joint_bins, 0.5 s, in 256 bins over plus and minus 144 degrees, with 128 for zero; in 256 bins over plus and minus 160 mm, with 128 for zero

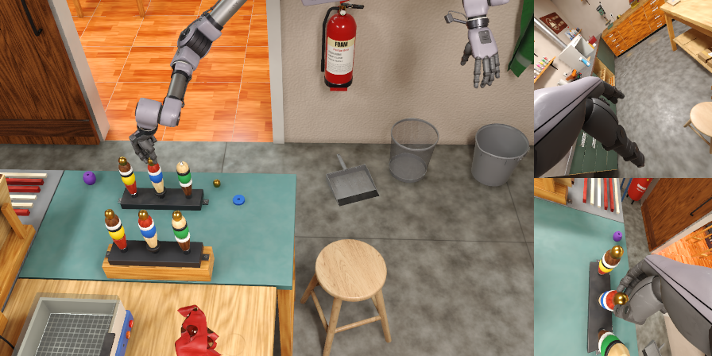R joints 6 52 67 36 -92 122, 339 -706 217, 24 20 -95, -72 -62 -31, 21, tips 13 28 124, 22 63 125, 5 65 126, -12 42 56, -28 40 52. L joints 4 74 125 -122 71 -144, 418 341 434, 0 0 -100, -100 0 0, 96, tips 15 12 123, 26 -105 124, 5 -106 125, -16 -106 122, -40 -102 103. Torso joints 801. Base. Camera 1669 -508 1482, -67 10 -73, 19 98 -5

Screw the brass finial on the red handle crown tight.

139 126 116 132 120 164 16 129 128 128 128 128 128 128 128 128 128 129 128 128 129 127 128 128 128 128 128 128 255 128 128 128 128 128 128 128 128 128 128 128 128 128 128 128 128 128 128 128
